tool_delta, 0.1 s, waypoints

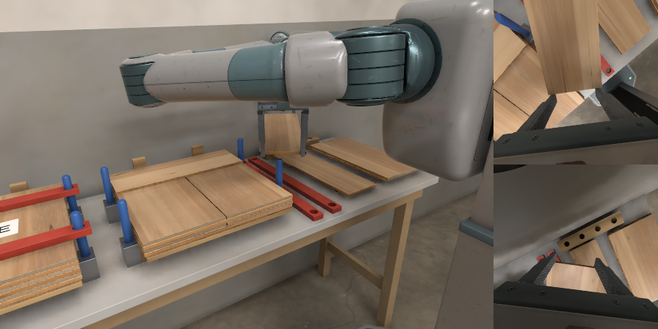R 121 332 1295, 1 100 4, 100 0 -7, 96. L 91 335 873, 1 100 -5, 100 -1 -7, 97. Base. Camera 524, -1 39 92, 100 2 0

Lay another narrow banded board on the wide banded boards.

R464491498500496513499 L489435499502505513499 B500500500
